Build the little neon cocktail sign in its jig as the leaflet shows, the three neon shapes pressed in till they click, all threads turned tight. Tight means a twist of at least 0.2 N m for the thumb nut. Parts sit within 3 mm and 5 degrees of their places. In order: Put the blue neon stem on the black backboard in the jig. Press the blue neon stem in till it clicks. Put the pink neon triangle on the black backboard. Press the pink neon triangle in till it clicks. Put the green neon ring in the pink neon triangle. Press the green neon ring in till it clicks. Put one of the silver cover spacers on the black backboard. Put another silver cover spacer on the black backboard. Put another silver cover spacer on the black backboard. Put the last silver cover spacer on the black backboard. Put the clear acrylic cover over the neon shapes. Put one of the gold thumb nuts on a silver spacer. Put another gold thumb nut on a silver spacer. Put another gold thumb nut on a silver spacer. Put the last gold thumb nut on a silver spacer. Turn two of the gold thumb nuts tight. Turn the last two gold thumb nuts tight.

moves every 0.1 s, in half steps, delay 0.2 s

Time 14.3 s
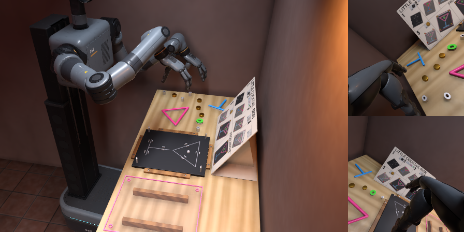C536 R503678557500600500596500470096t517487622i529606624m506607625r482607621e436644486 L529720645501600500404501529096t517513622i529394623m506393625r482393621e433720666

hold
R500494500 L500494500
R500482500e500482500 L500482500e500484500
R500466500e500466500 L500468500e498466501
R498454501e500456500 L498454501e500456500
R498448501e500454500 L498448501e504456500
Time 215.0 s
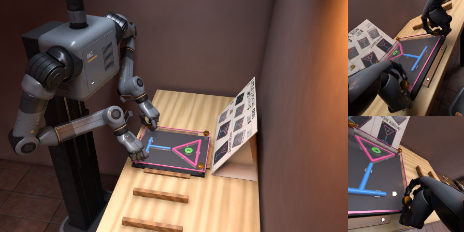C536 R459743500500600499581500442013t516526607i526567609m506544567r487541560e362692473 L471742556499600499417500555013t516475608i526434609m506456568r487459559e439659653

R502498500502386498500m500500505r500500505e556426346 L496500498502386500500t501501499e389586384
R502500500502388500500t501504500i500497501 L496500498502388500500t501496500i499504500m500500507r500500507
R502500498502392500500t500505500i499495500m500500502 L496500498502392500500t501495500
R502498498502402500500r500500501 L496498498502402500500i500505500r500500506e447546372
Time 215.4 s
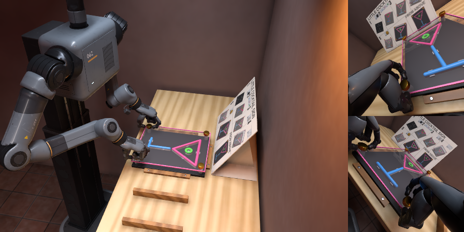C536 R460743500500600499598500521017t517523608i526570609m506544573r487540565e367680442 L471742556500600499403499476018t516478607i526431609m506456568r487459560e413677635

R502498498502440500500i500495500 L496498500502438500500t500497500i500499500
R500498500502484502500i500501500e529474479 L498500502502482500500t500498500
R496498504502538502500t500499499i500498499 L498500504502538500500t500498500
R496498504502582500500t501505498i500493497m500500498r500500498e411566570 L500500502500584500500t501500500i500501500
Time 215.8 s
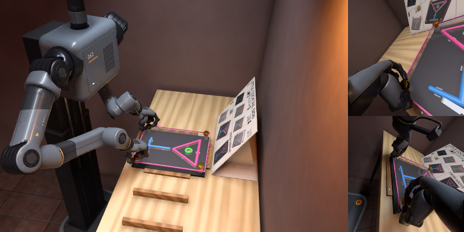C536 R461743500500600499572500569011t517527608i526565609m506544575r487540567e386665422 L471742556500600499431500428012t517473608i526433609m506456575r487460567e401687612

R496498504500604500500t502510496i499488495m500500497r500500497 L502500502498606500500t501497498i500506498m500500499r500500499
R500498502498612500500t502511496i499488494 L504500502498610500500t501492497i499510496m500500497r500500497e587434633
R502498500498614500500t502512496i499487494m500500497r500500497 L504500500498612500500t501488495i499513494
R502498498498614498500t502511496m500500497r500500497e456566652 L504500498498614500500m500500497r500500497e620410603
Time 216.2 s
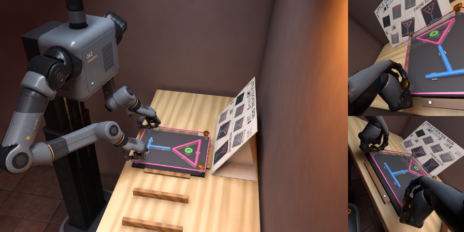C536 R460743501499600501598501517008t517529607i525563608m506544572r487540564e373676434 L471742556500600501402500480010t518472607i526434609m506456574r487460566e409681629

R502498498498614498500i499489495m500500497 L504498498498614500500t501488496i499512495m500500497r500500497
R502498500498612500500t502509496i499490495m500500497r500500497 L504498498498612502500m500500497r500500497
R500498500500610500500t502507497i499492496m500500497e528532643 L504500496498612502500m500500497r500500497e641408531
R500498500500604500500t502505498i499494497e545522616 L506500496498606502500t501491496i499509496
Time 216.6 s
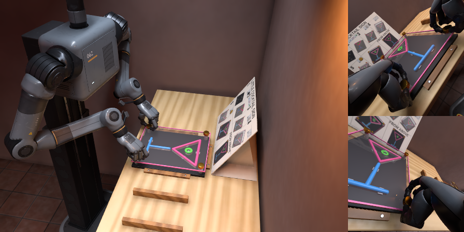C536 R460743501500600500578500438007t516529607i525563609m506544569r487540561e362691466 L471742556501600501419500559008t517470607i525436608m506456570r487460562e433663651

R500498500500570500500t501502499i500497499m500500501r500500501 L506498498498570502500t501496499i500503499m500500501r500500501
Rt500499500i500501500 L506498500498528500500t500499500i500499500
R496498500500504500500t500499500 L502498498t500501500i500498500
Rt500498500i500502499 Li500498500
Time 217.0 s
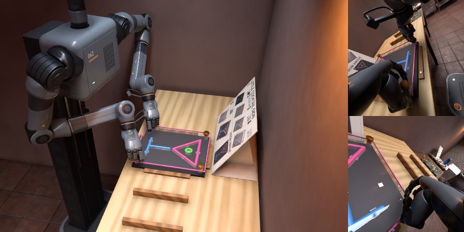C536 R460743501500600500527500404008t516529607i525563609m506544568r487540560e369695492 L472742556500600500469500595009t518472607i526436608m506456569r487460561e459647654

R500500500t500497500i500501499 Lt499502500i500498500
Rt500495500i500504499m500500501r500500501 Lt499503500i500497500
Rt501497500i500505500m500500504r500500503
Ri500504500m500500505r500500504 Lt500502500
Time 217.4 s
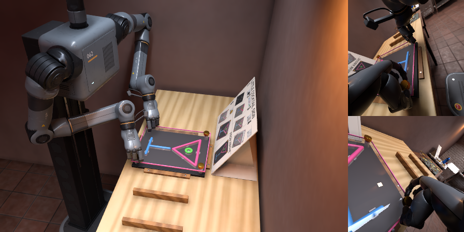C536 R459742501500600500527500404012t516526607i526566609m506544568r487540561e369696492 L472742556500600500469500595012t517474607i526434608m506456570r487460562e459647654

R500500500500486500500i500501500r500500504 L498500498500488502500
R500500498500448500500t501499500m500500503r500500503 L498500498500448502500
R498500498500410500500e467486381 L498500500500412500500t500499500m500500501r500500501e388568500
R496500496500394498500r500500501 L496500502502392498500
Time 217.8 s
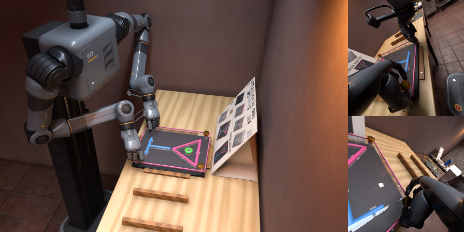C536 R460743501500600500543500410017t517523607i526570609m506544574r487540566e367695486 L472742555499600500454500589016t517476607i526432608m506456570r487460562e453650654

R496500494500388498500e486458346 L496500500502386498500m500500501r500500501e360592457
R500500496502386500500 L496500500502386498500m500500501
R504500498502386500500e528432347 L498500502502388498500t500501500i500499500m500500502r500500502
R504498500502388500500 L498500502502388500500m500500503r500500503e388584388
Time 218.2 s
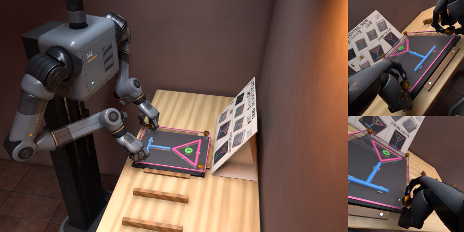C536 R459743500500600499591500459017t517523607i526570609m506544575r487540566e364690463 L471742556499600499408500538015t517475607i526432608m506456571r487460563e432664650

R502498500502388500500t500503500i500497500 L496500500502388500500t501497500i500503500m500500504r500500504
R500500500502390500500t500505500i499495500 L496498498504390500500t501495500i500504500e425562361
R502500496502400500500 L496498496504400500500i499504500
R504498496504438500500i500496500e568444449 L498500496502436500500t500497500i500499500
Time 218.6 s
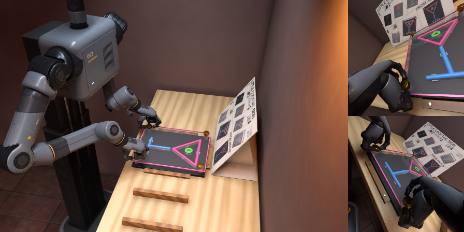C536 R460743501500600499592501539015t517524607i526568609m506544575r487540566e374676433 L471742557500600499409500458014t517475607i526433608m506456574r487460566e408681629

R502498498504484502500t500502500i500501500 L498500500502482502500t500503500i500501500
R498498504502536502500 L498500504500538500500t500498498i499505498m500500498r500500498
R496498504500578500500t500500499i500496498 L500500504500580500500t501493497i499510496m500500497r500500497e542470606
R496498504500602500500t501505498i499491497m500500497r500500498 L500500502498602500500t501491497i499510496
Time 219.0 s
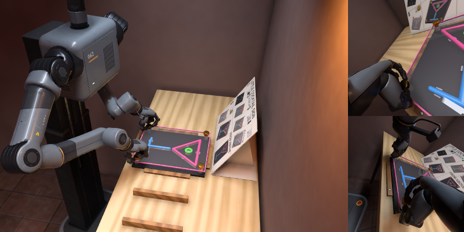C536 R461742500500600500575500567011t517528608i526567609m506544575r487540566e387664421 L471742556500600500428500431012t517473608i526434609m506456575r487460567e400687610

R500498502498612500500t502510496i499487495r500500497 L502500500498610500500t501491497i499510496m500500497r500500497e585436635
R502500500498614500500t502511496i499487494m500500497 L504500500498612500500t501490496i499511495m500500497r500500497
R502498498498614500500t502512496i499487494m500500497r500500497e452564660 L504500500498612500500m500500497r500500497
R500498498498614500500t502511496i499488494m500500497r500500497 L506500500498612500500t501487495i499511495m500500497r500500497
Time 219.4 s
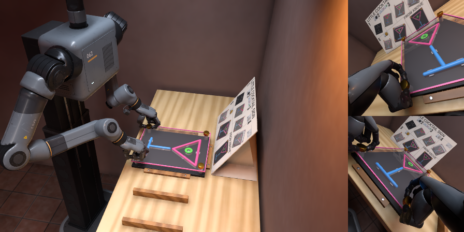C536 R460743501499600501600501499008t517529607i525563609m506544572r487540564e367680442 L471742556500600501400500498009t517471607i525437608m506456571r487459563e413678635

R502498498498614500500t502509497i499489495m500500497e504542656 L506500498498614500500t501488496i499510496m500500497r500500497e640402561
R500498500498610500500t502508497i499491496m500500497r500500497e529532639 L506500498498612500500t502489496m500500497
R500498500498606500500t502506497i500492496e545522620 L508500498498608502500t502491497i499508497r500500498
R500498500500574500500t501503499i500496498m500500499r500500499 L508498498498576502500t501496499i500504499m500500499r500499500
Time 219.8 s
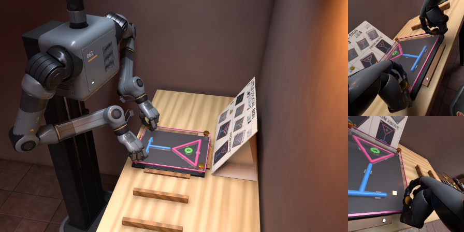C536 R460743501500600501566501425007t516530607i525563609m506544569r487540561e361692476 L471742556501600501431500573008t516471607i525437608m506456568r487459559e439659653

R500498500500532500500t500499500i500500499m500500502r500500502 Lt499500500i500499500m500500502r500500501
R498498498500474500500t500499500i500501500r500500502 L504500498500476500500t499501499e480514501
R498500498500422500500t500498500i500502499 L502500498500424500500t499502499i500499499
R498500496500394500500t500498500i500502500e463480361 L500500498500396500500t499502500i500498499e378580493
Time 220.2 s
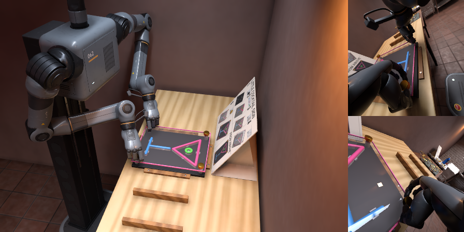C536 R460742501500600500530500405009t516529607i526564609m506544568r487540561e368695494 L472742556500600500466500594010t517473607i526436608m506456567r487459559e458647654

R498500496502386500500t499496501i500503500 L498498500500388500500t500503500i500497500
R500500496502386498500t500495501i501505500m500500503r500500502e492454342 L498498498502386498500t500503500i500497500e368596445
R502500498502386498500t500496500i500504500m500500504r500500504 L496500500502386500500
R502500500502386500500t501499500i500502500m500500504r500500504e542432344 L496500500502386500500i500498500m500500503r500500503
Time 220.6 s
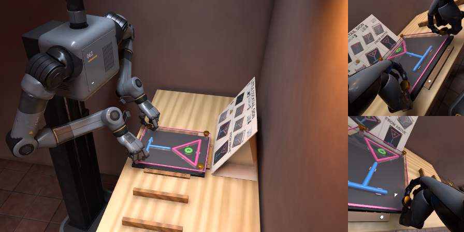C536 R460743500499600499587500451014t516525608i526567609m506544569r487540561e362691470 L472742556499600499411500546014t516476607i526434608m506456568r487459560e437661652

R500498500502386500500t501502500i500499500m500500503r500500504 L496500500502386500500t501500501i500500501m500500507r500500507
R500498500502388500500t501505500i500495500m500500502r500500502 L498498498504390500500t501496501i500504501e417572367
R502500500502390500500t500505500 L496498496504392500500r500500504
R502500498502420500500i499495500e589430426 L498500496502420500500t501495500i500500501m500500501
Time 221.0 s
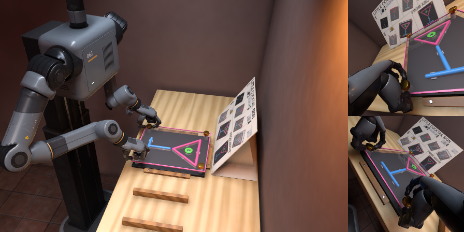C536 R460743500500600499595500531016t517524608i526569609m506544574r487540566e370678438 L471742557500600499406499465017t517477607i526432608m506456573r487460564e411679632

R502498496504462502500i500497500e537466471 L498500498502462500500i500499500
R498498502504514502500t501500499i500497499 L498500502500516500500
R496498504500564500500t501505497i499492496m500500497r500500497 L498500502500566500500t500498500e535478587
R496498504500594500500t501510495i499488493 L500500504500596500500t500499499i500505498m500500499r500500499
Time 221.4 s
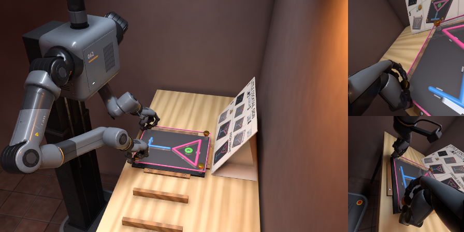C536 R461742500500600500572500569011t517527608i526566610m506544575r487540567e386665422 L471742556500600500430500428011t518472608i526433609m506456575r487460566e401687611

R498498502500608500500t501511496m500500497r500500497 L504500502498608500500t500493497i499510496m500500497r500500497
R500498498498612500500t502512496i499487494m500500497r500500497e414572653 L506500500498610500500t501489495i499514494e597426626
R502496498498614500500t503511497i499488495m500500497r500500497 L504500498498612500500m500500497r500500497
R502496498498614498500t503510497m500500497r500500497e472550661 L504500498498612500500t502487495i499512495m500500497r500500497
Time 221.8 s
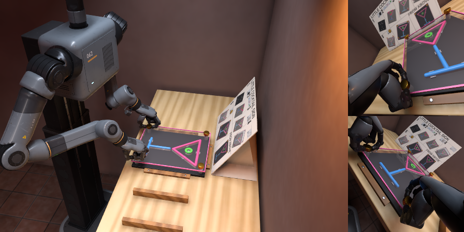C536 R460743501499600501600501507008t516529606i525563608m506544571r487540563e366680442 L471742556500600501400500490009t517471607i526436608m506456573r487460565e412679633

R500498500498614498500t503509496i499490495m500500497r500500497 L506500498498614500500i499511495m500500497
R500498500498612500500t502507497i499492496m500500497e524530643 L506498496498614502500t502490496i499509496m500500497r500500497e640402543
R500498502500610500500t502505498i499493497m500500497r500501497e545522626 L506500496498612502500t502491497i499508497m500500497r500500497
R500498502500588500500t501503499i500496498m500500499r500500499 L506500496498590502500t501495498i500505498m500500499r500500499
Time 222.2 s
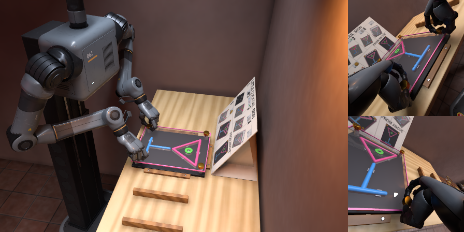C536 R459743501500600500571500430007t516529607i525563609m506544568r487540560e359691477 L471742556501600501426500567008t517471607i525437608m506456570r487460561e437661652

R500498502500546500500t500501500i500499500m500500502r500500501 L506498498498548502500t500499500i500501500m500500501r500500502
R500498500500494500500t500499500i500501500 L504498498498496500500t499500500i500499500m500500502
R498498498500440500500t500498500i500501500 L500500496500442500500t499501500i500499500
R498500496500404500500t500498500i500502499e461488375 L500500498500406500500t499502499i500498499e388572496
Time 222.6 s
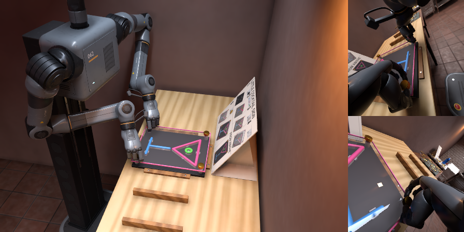C536 R460742501500600500532500405009t516528608i526564610m506544568r487540559e366694496 L472742556500600500464500593010t517472608i526436609m506456569r487460561e457647654

R498500496500390500500t500497500i500502499 L498500498500390500500t500503500i500498500
R500500496502386500500t500495500i500505499m500500502r500500503e484464343 L500500498502386498500t500503500i500497500e364596455
R502500498502386500500t501496500m500500504r500500505 L498498500502386498500t501503500
R502500500502386498500t501499500i500502500m500500505r500500505e530442339 L498498500502386500500t500501500i500498500m500500501e376592407
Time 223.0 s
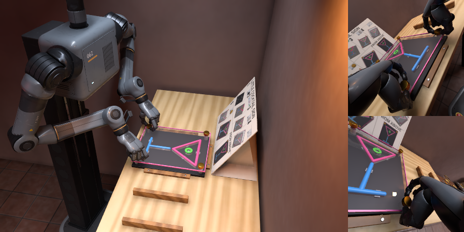C536 R459742500499600499583500444013t516525608i526567609m506544568r487540560e361692476 L471742556499600500415500553014t516475607i526434608m506456570r487460562e439659653

R502500500502386498500t501500500m500500504r500500504 L496500500502386500500t501500500i500498500m500500503r500500502
R500500500502388500500t501505500i500495500m500500503r500500503 L496500498502388500500t501496501i500504501m500500505r500500505
R502500500502394502500t500505500 L496500498502392500500t501495501e429560365
R502498498504406502500i499495500 L498498498502406500500t500496500
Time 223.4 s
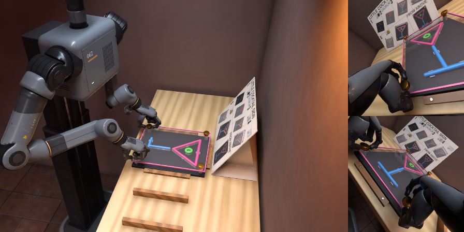C536 R460743500500600499597500524017t517523608i526569609m506544573r487540565e366680443 L471742556500600499404499473016t517476607i526431608m506456572r487460563e413678634

R502498496504444502500t500502500i500496500 L498500500502444500500t500497500i500499500
R500498498502490500500t500499500i500499500 L496500502502488500500i500499499
R496498504500542500500t501502498i500495497m500500499r500500499 L496500504502540500500t500498500
R494498504500580500500t501508497i499490495m500500497r500500497e405566580 L500500504500582500500t500500499i499505498e544468606
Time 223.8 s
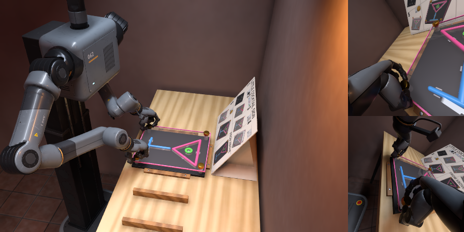C536 R461743500500600500572500570011t517527608i526565609m506544575r487540567e385666422 L471742556500600500430500428010t517472608i526434609m506456575r487460567e401687612

R496498502502602500500t501512495i499487493 L502500502498602500500t501495497i499511496m500500497r500500497
R500498500500610500500i499488494m500500497r500500497e405576642 L504500502498610500500t501490495i499515494e587432631
R500498500498614500500t502512496i499486494m500500497r500500497 L504500498498612500500t501488495m500500497r500500497
R500498500498614500500m500500497r500500497e458560662 L504500498498612500500t501487495i499512495m500500497r500500497e620410603
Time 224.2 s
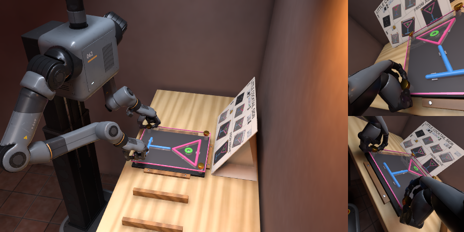C536 R460743500500600501598500517009t516529607i526564609m506544572r487540564e369677437 L471742556500600501402500479009t518472607i526436608m506456573r487459565e409681629

R500498500500614500500t503511496i499487494m500500497r500500497 L504498498498612500500t502489496i499510496m500500497r500500497
R500500500500612500500t503509496i499488494m500500497r500500497e510536654 L506498496498614502500t502491497i499509497m500500497r500500497
R500500502500612502500t502508497i499490495m500500497e539528633 L506500496498612502500m500500497r500500497
R500500504500606502500t502506498i500492496e558522608 L504500496498606502500t502493497i500507497
